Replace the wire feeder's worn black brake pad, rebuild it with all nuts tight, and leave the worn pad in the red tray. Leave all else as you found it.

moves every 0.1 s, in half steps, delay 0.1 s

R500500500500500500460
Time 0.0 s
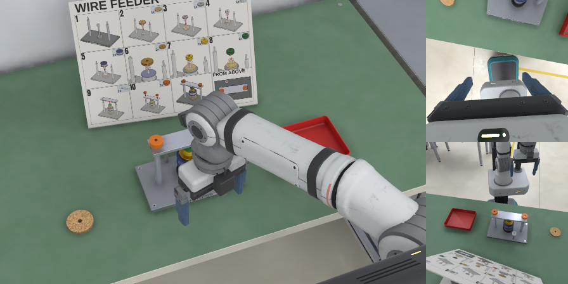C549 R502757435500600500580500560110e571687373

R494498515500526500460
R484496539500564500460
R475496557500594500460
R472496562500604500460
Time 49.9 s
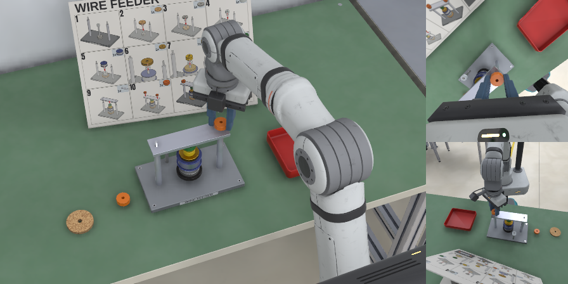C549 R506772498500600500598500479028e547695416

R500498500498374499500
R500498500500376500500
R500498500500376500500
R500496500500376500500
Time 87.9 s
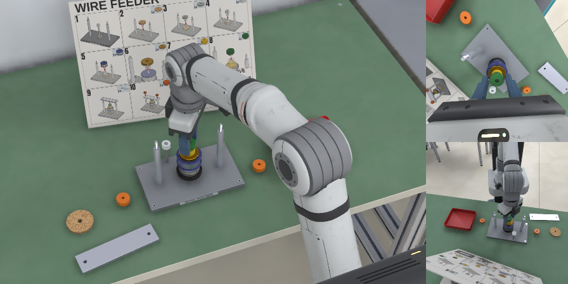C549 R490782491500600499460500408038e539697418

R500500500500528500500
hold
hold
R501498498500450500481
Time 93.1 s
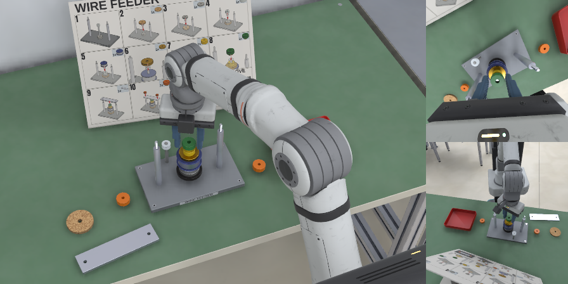C549 R490782491501600500598499481037e539697417

R500500500500624500500
R500498500502624501500
R500498500502624501500
R500500500500624500500
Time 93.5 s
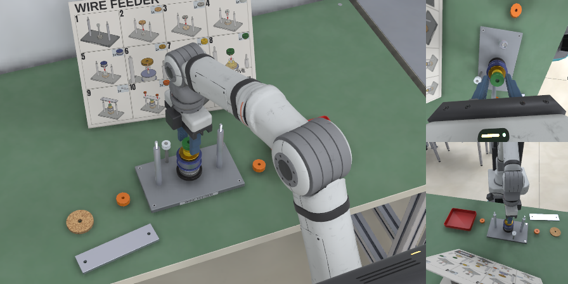C549 R490782491501600499556499417037e539697417

R500500500500624500500
R502500501500626500500
R501498498502618501500
R500500500500574500500
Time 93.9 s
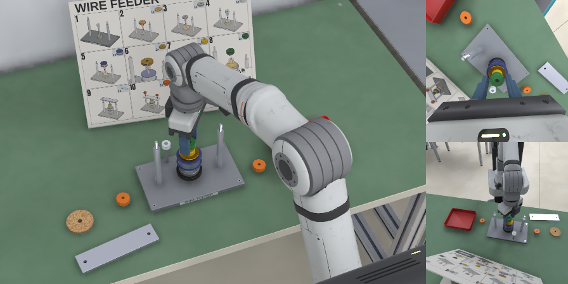C549 R490782491500600500460500408037e539697417

R500500500500528500500
R500500500
hold
hold
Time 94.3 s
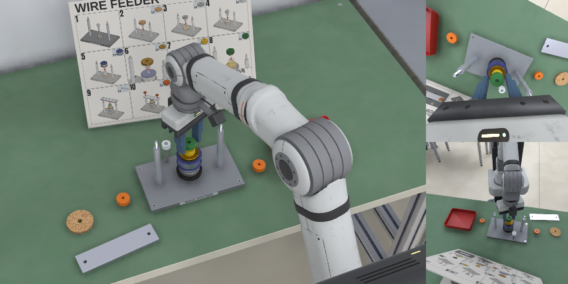C549 R490782491500600500432500427037e539697417

hold
R500500500500450500481
R500498500500402500500
R500498500500378500500
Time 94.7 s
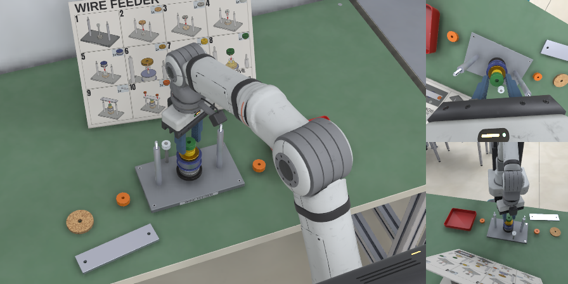C549 R490782491500600500442500419037e539697417

R500498500500376500500
R500500500500376500500
R502498501500376500500
R502498501500374500500
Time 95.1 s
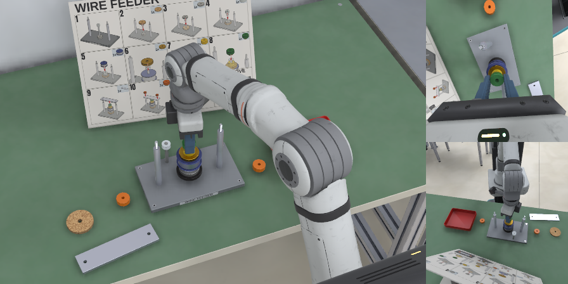C549 R490782491500600500515500401029e539697417

R502498501500374500500
R502498501500376500500
R502498501500376500500
R499498502500376500500
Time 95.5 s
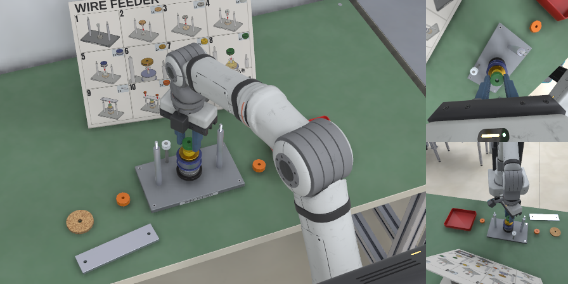C549 R490782491500600500587500450028e540697417

R499498502500376500500
R499498502501376498500
R499498502501374498500
R499498502500374500500
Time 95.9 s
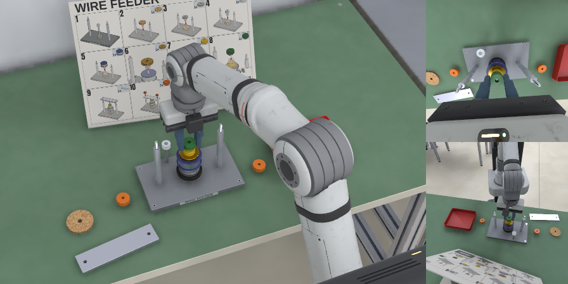C549 R490782491500600500593500536028e540697417

R499496502500376500500
R499496502500376500500
R499496502500376500500
R497496501500374500500
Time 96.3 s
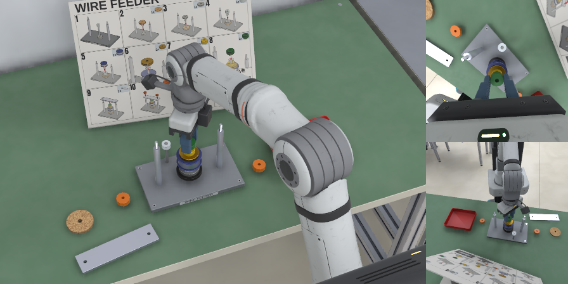C549 R490782491500600500520500598028e540697417

R498496499500374500500
R498496499500376500500
R498496499500376500500
R498496499500376500500
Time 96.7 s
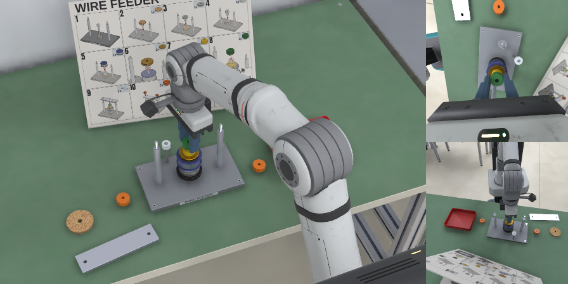C549 R490781491500600500436500577028e540697417

R498496499500374500500
R498494499500374500500
R498494499500384500500
R500494500500426500500
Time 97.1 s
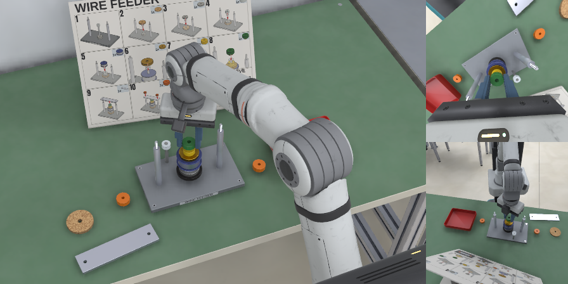C549 R490781491500600500400500509028e540697417

R500494500500470500500
hold
hold
R501498498500550500510
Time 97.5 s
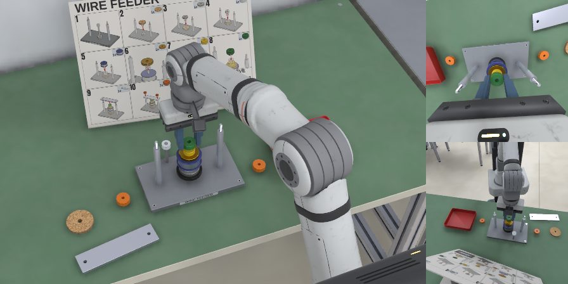C549 R490781491500600500406500465028e540697417

R500500500500600500509
R500500500500624500500
R500500500500624500500
R501502498500624500500
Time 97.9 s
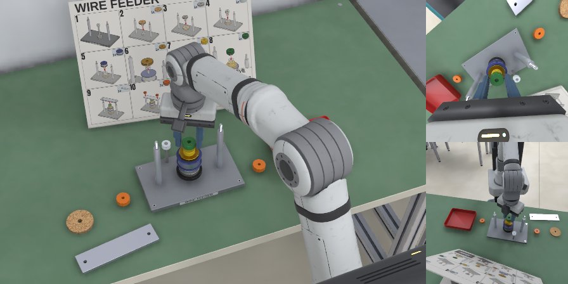C549 R490781491500600500402500520038e540697417

R501502498500624500500
R501500498500624500500
R500500500500624500500
R500500500500626500500
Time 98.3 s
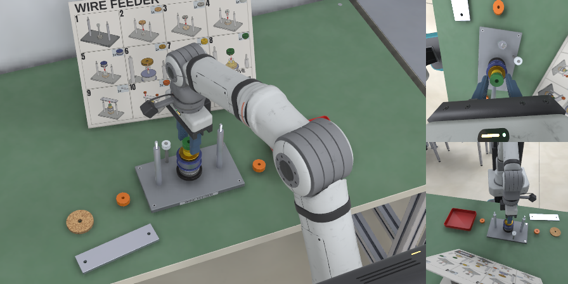C549 R490782491500600500445500583037e540697417

R500500500500626500500
R500500500500624500500
R500500500500624500500
R500500500500624500500
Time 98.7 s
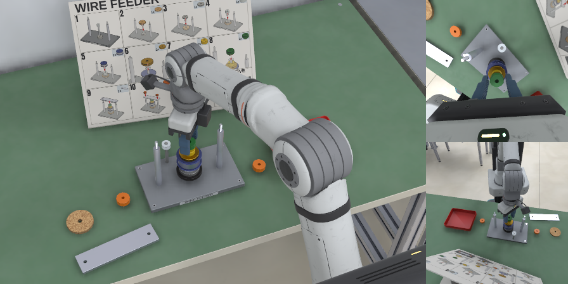C549 R490782491500600500541500591037e539697417

R501498498500624500500
R500498500500624500500
R500498500500626500500
R500500500502626501500
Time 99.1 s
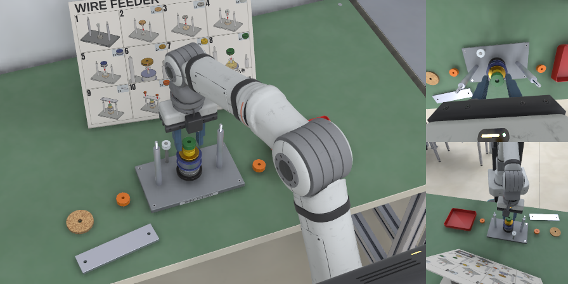C549 R490782491501600500597499526037e539697417

R500500500502624501500
R500500500502624501500
R500500500500624500500
R500500500500624500500
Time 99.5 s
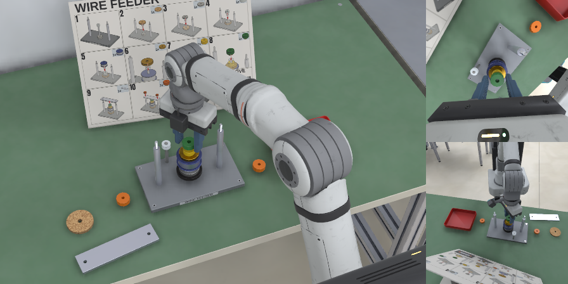C549 R490782491501600500580500440037e539697417

R500498500500624500500
R500498500502624501500
R500500500502626501500
R501500498502626501500
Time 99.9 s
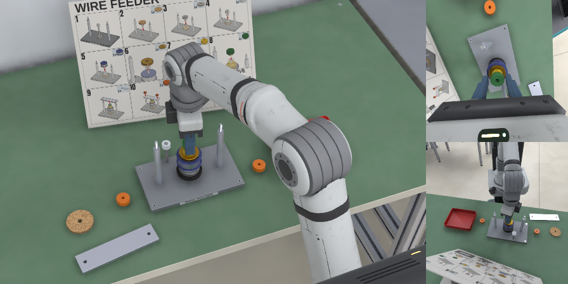C549 R490782491501600500504500400037e539697417

R500500500500616500500
R500498500500574500500
R500500500500530500500
hold
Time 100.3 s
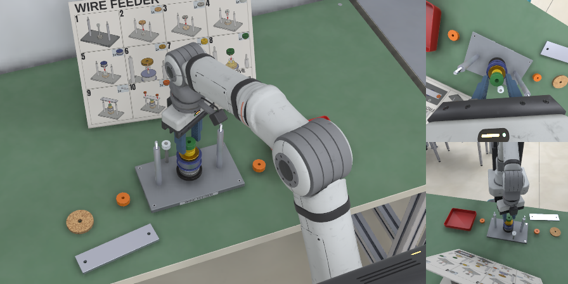C549 R490782491500600500434500425037e539697417

hold
R500498500500450500481
R500498500500400500500
R500498500500376500500
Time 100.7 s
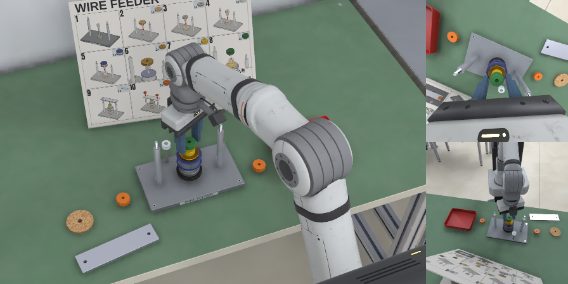C549 R490782491500600500441500419037e539697417

R500500500500376500500
R500500500500374500500
R502500501498374499500
R502500501498376499500
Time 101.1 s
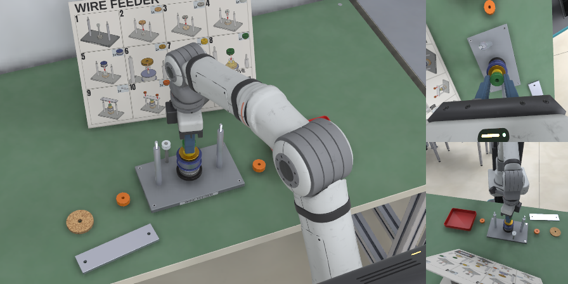C549 R490781491500600500526500403028e539697417

R502498501500376500500
R502498501500376500500
R502498501498374499500
R499498502500374500500
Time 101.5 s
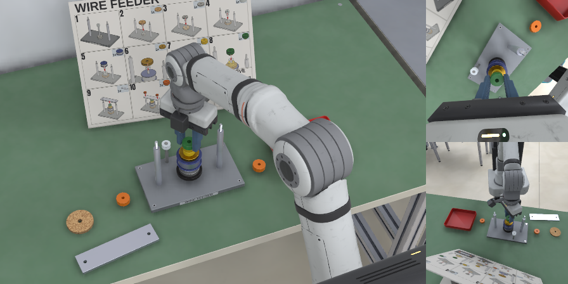C549 R490781491500600500591500460028e540697417

R499498502500376500500
R499498502500376500500
R499498502500376500500
R499498502500376500500
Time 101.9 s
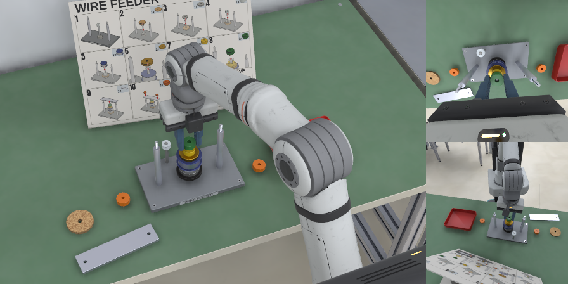C549 R490781491500600500589500546028e539697417

R499498502500374500500
R499496502500374500500
R497496501500376500500
R497496501500376500500
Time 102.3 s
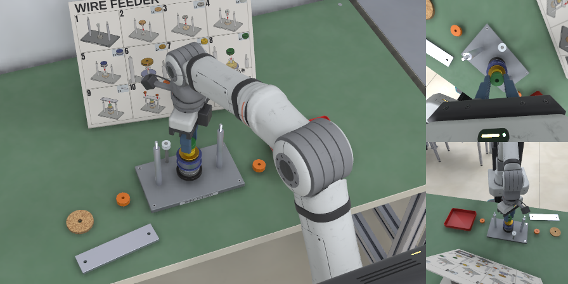C549 R490781491500600500530500595028e540697417

R498496499500376500500
R498496499500374500500
R498496499498374499500
R498496499498376499500
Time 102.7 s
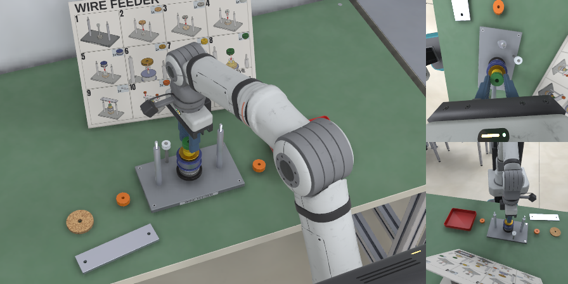C549 R490781491500600500436500577028e540697417

R498496499498376499500
R498496499500376500500
R500498500500384500500
R500498500500424500500
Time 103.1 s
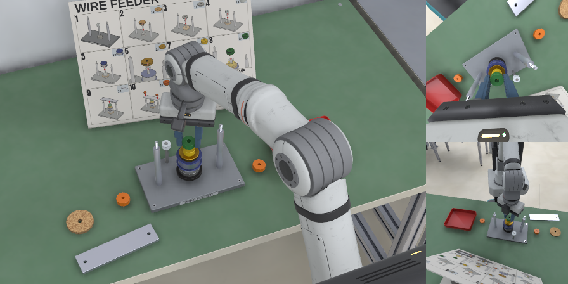C549 R490781491501600500400501498028e539697417

hold
hold
R501500498500500500500
R501496498
R500474500500506500500
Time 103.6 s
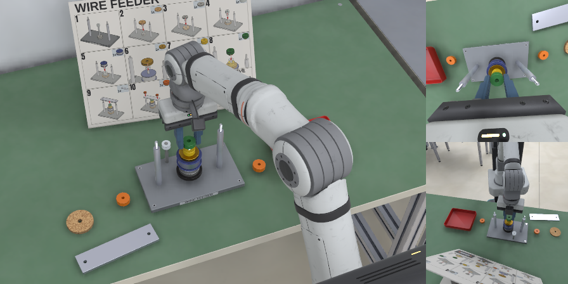C549 R490781491501600500406501465028e539697417

R502456496500510500500
R507464479500514500500
R513490457500516500500
R518524440500518500500
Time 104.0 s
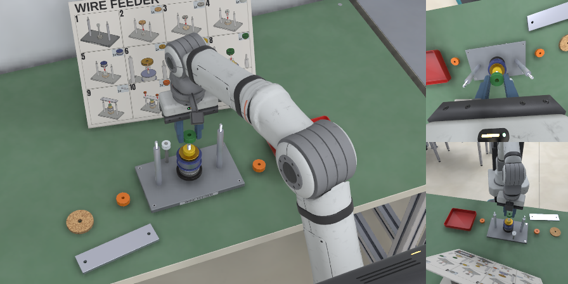C549 R490775491501600500405501469028e541696415

R523550431500520500500
R523568431498522499500
R521576434498522499500
R519582442500522500500
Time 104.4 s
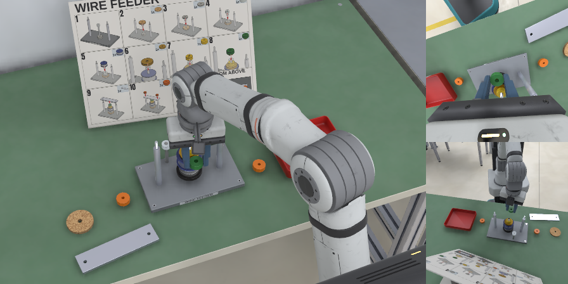C549 R495783476501600500401501485028e545692406

R515584449500522500500
R511582463500520500500
R508578477500518500500
R504558488499514502500
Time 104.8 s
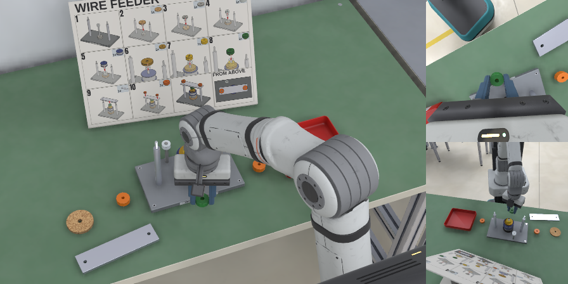C549 R498801466501600500400501500028e545691404

R503534495499508502500
R500514500
hold
hold
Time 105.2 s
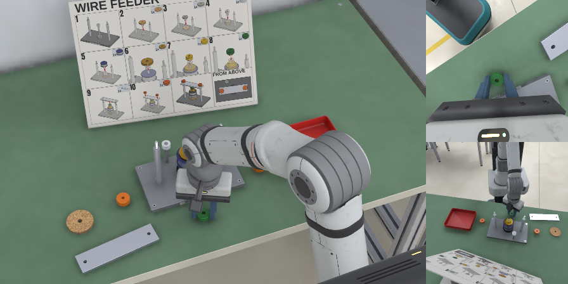C549 R499809464500600500400500507028e543692407

R499500502
hold
hold
R500500500
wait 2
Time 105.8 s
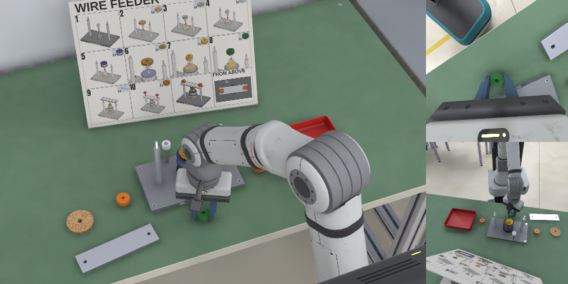C549 R499809464500600499400500507028e543693407

hold
hold
hold
R500500500500500500512
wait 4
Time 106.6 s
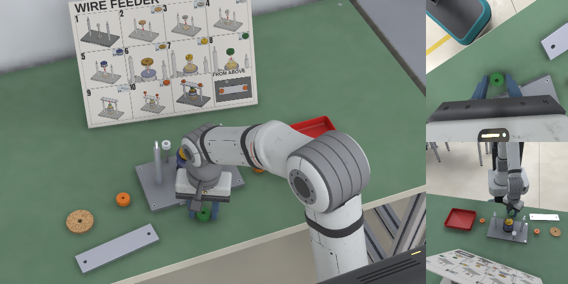C549 R499809464500600499400500507038e543692407

hold
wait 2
R500468500500500500531
R500436500500506500500
R499408506502528501500
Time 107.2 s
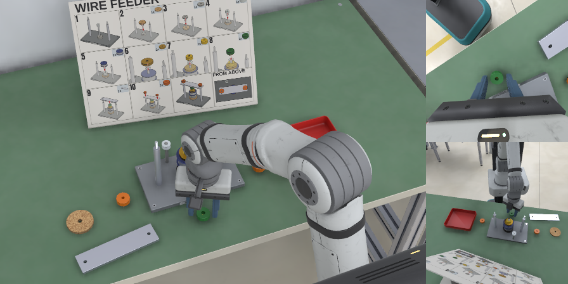C549 R498805465500600499400500507040e544692406

R496402516500556500500
R489404537500572500500
R482416556498580499500
R476436575498582499500
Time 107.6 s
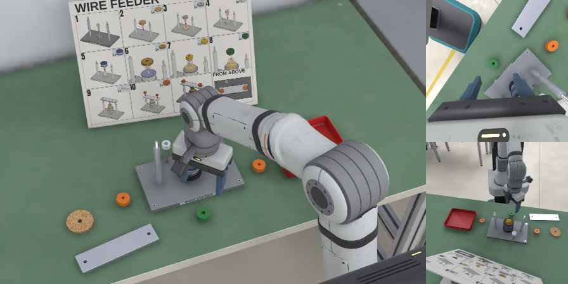C549 R497785470500600500411500546071e549690401

R471460589501582498500
R473492590501578498500
R474524579500570500500
R483560550500546500500
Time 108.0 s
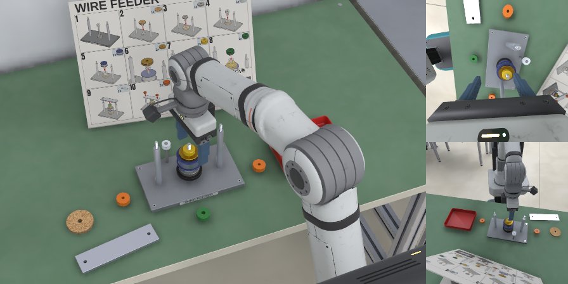C549 R491779487501600500450501587071e543694411

R494580520500520500500
R501574503
R500552500502500501500
R500526500
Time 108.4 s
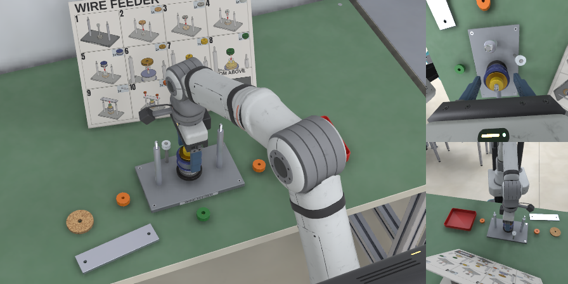C549 R490793491501600499464501593071e538699420

hold
hold
hold
R500498500500500500460
R500498500500500500460
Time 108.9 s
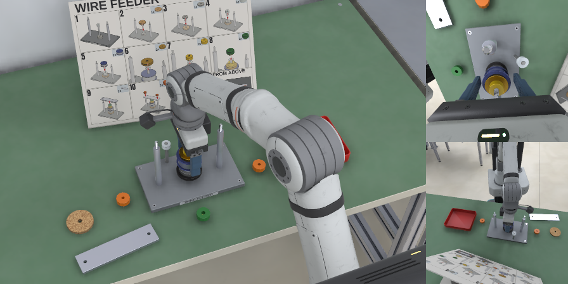C549 R490795491500600500464500593071e537699421

R500500500500500500460
R500500500500500500460
R500500500500500500460
R500500500500500500490
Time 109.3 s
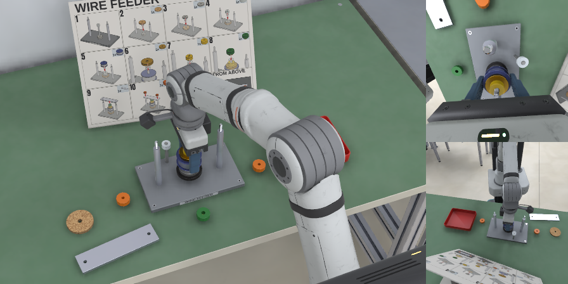C549 R490795491500600500464500593055e537699421

R500500500500500500490
R500500500500500500490
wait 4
R500484500
R500466500
R500442500
R500430500
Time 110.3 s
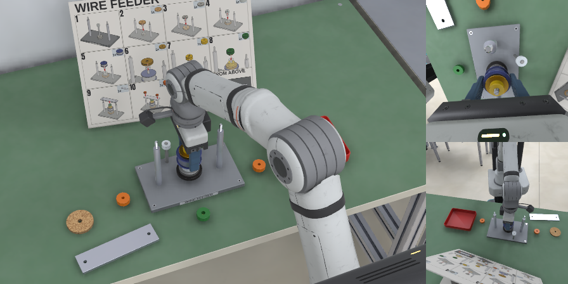C549 R490793491501600500464500593055e538699420

R501424498
R502422501500504500500
R512422515500526500500
R528428533500550500500
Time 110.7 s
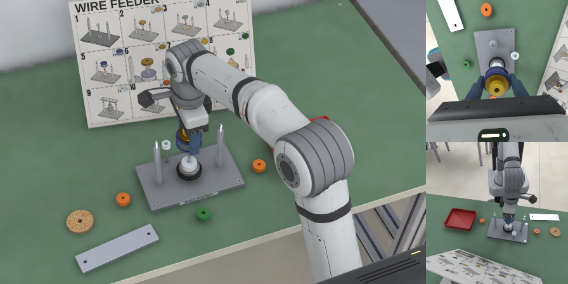C549 R490777491500600500464500593055e540697416

R544450553500562500500
R555474567500564500500
R560500575500564500500
R559518572500562500500
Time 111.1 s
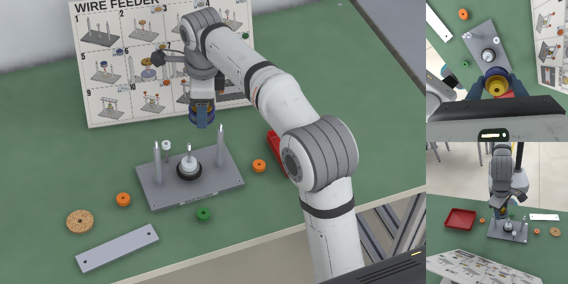C549 R498766501500600500504500600055e542698421

R555534567500562500500
R549544562500560500500
R543550552501554498500
R535552541501548498500
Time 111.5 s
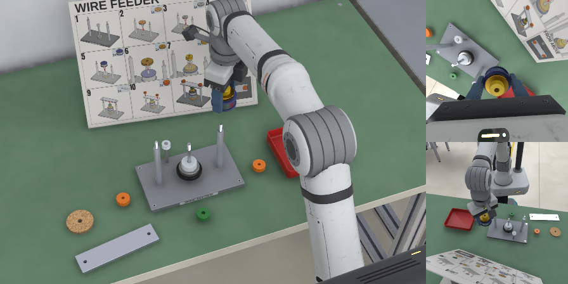C549 R508771514500600499542501591055e544703431

R528550533503544499500
R522552527502542501500
R517552523500540500500
R515552519500538500500
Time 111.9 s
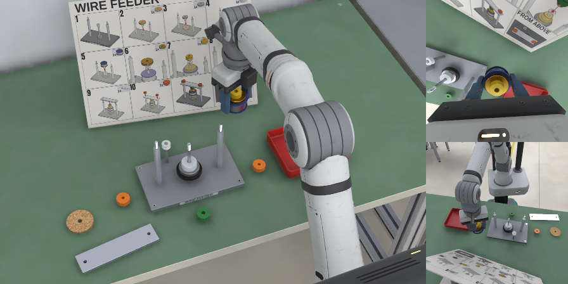C549 R515783523500600500573500568055e545707437

R512550515500536500500
R511550510500536500500
R509550509502536501500
R505552507500534500500
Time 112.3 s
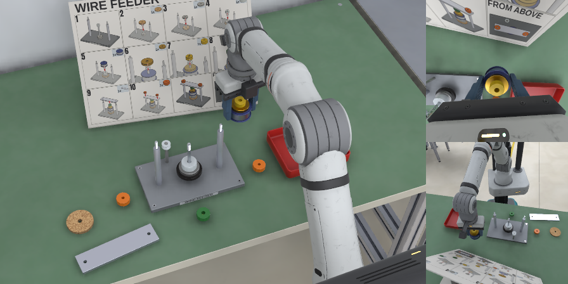C549 R518795527500600499589500546055e545711442

R503550504500534500500
R501550503500532500500
R502542501500520500500
R503530499
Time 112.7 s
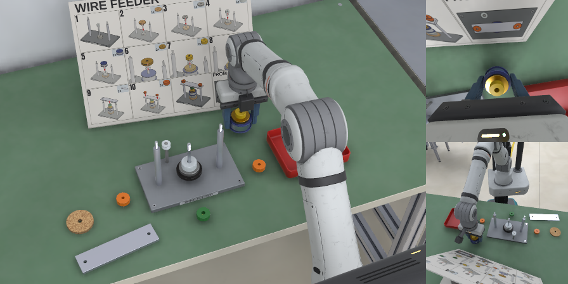C549 R519806528500600499597500523055e544714445

R500514500
hold
R498502499500500500500
hold
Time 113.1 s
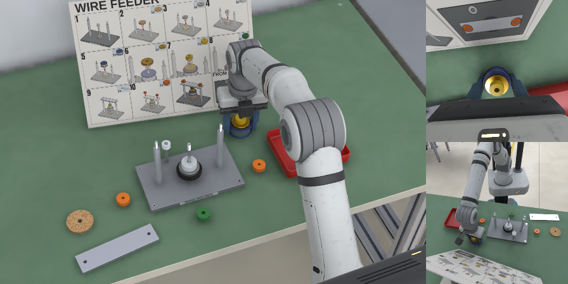C549 R519810528500600499598500519055e544715447

R500498500
hold
hold
hold
R500500500500500500512
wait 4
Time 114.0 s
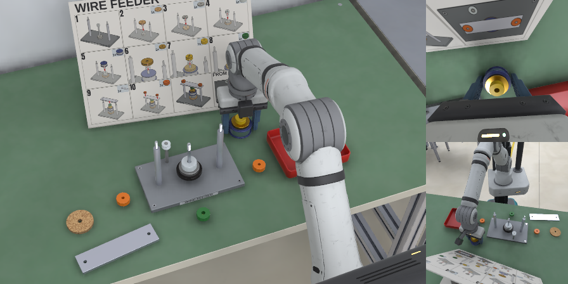C549 R519810528500600499598500519060e544715447

hold
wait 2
R501468498500500500494
R499436497500498500500
R494410490502484501500
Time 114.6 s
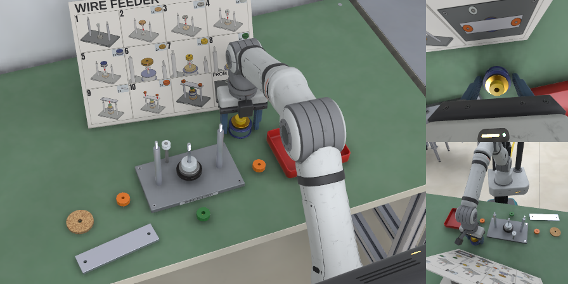C549 R519808528500600499598500519067e544714446

R486406484500466500500
R473410465500444500500
R459420449500430500500
R449432434500422500500
